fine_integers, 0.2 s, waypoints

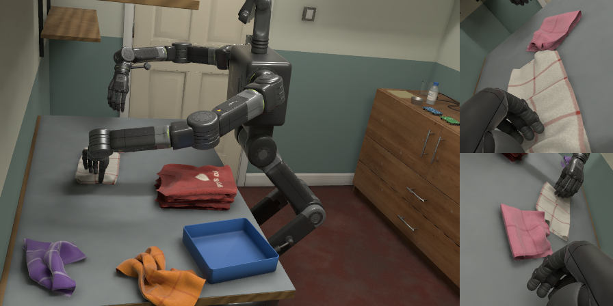R 497 -221 88, 1 6 -100, 17 98 6, 20, tips 15 30 125, 21 64 125, 4 64 125, -12 65 122, -27 67 110. L 580 259 20, 2 -17 -99, -11 98 -17, 34, tips 14 -21 125, 21 -70 125, 4 -70 125, -12 -71 121, -28 -73 109. Base. Camera 586 1742 784, -26 -88 -40, -96 23 13
49703,-22128,8828,2744,31243,918,1974,1495,2955,12450,2073,6448,12541,397,6410,12514,-1246,6507,12156,-2715,6653,10957,57967,25915,1991,-1666,31155,-2662,3435,1447,-2084,12481,2082,-7010,12502,369,-7026,12515,-1219,-7121,12116,-2756,-7301,10917,0,0,0

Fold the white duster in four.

49721,-22151,8826,2745,31243,922,1969,1485,2957,12451,2072,6492,12543,396,6403,12516,-1249,6521,12162,-2707,6650,10959,57906,25752,1721,-1598,31180,-2449,1726,1641,-2752,12474,2079,-7017,12499,367,-7045,12522,-1222,-7115,12120,-2749,-7285,10916,4,17,-2
